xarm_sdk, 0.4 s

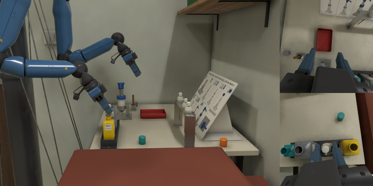R 340 -145 141, 55 6 -83, 11 -99 1, 30. L 480 181 259, 50 -5 -86, -9 -100 0, 56. Base. Camera 449 -1266 466, 3 98 -22, 100 -3 -1
right.set_servo_cartesian([339.5, -145.3, 140.8, 179.6, -33.6, 6.4])
right.set_gripper_position(275)
left.set_servo_cartesian([479.8, 181.1, 259.3, -179.9, -30.2, -5.3])
left.set_gripper_position(508)
base.move(0.0, 0.0, 0.0)

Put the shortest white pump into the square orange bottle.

right.set_servo_cartesian([339.9, -145.2, 134.7, 179.7, -33.6, 6.4])
right.set_gripper_position(212)
left.set_servo_cartesian([479.7, 181.2, 259.3, -179.9, -30.2, -5.3])
base.move(0.0, -0.1, 0.0)
